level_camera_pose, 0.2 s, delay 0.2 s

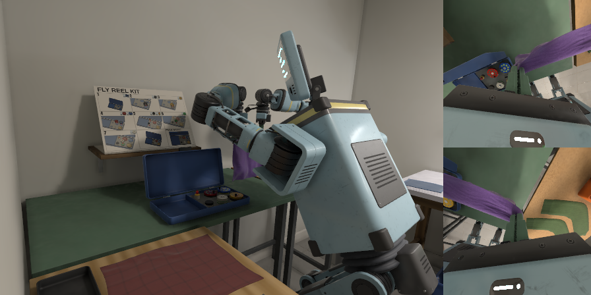R 213 176 1359, 0 100 0, 27 0 96, 2. L 69 175 1247, -1 100 1, 100 0 1, 3. Base. Camera 432, 1 18 98, 100 -5 0
R553544590500600500527500596002 L517544562499600501600500501003 B500500500

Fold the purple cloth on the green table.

R554550590501600501526499596003 L517550561499600501600501501003
